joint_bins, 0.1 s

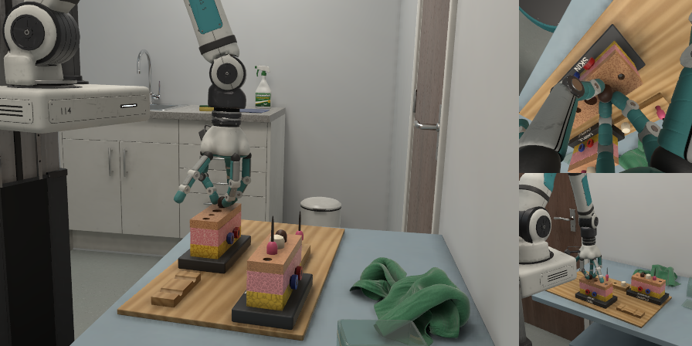R joints -21 28 131 -5 23 22, 410 127 905, -2 -4 -100, 100 6 -2, 14, tips 0 -16 148, 112 -36 129, 9 12 147, -9 12 147, -112 -36 129. Torso joints 760. Camera 960 -821 1170, -43 88 -19, 90 45 2

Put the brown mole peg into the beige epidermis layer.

128 128 128 128 128 128 0 128 128 128 128 128 128 128 128 128 128 128 128 128 128 128 128
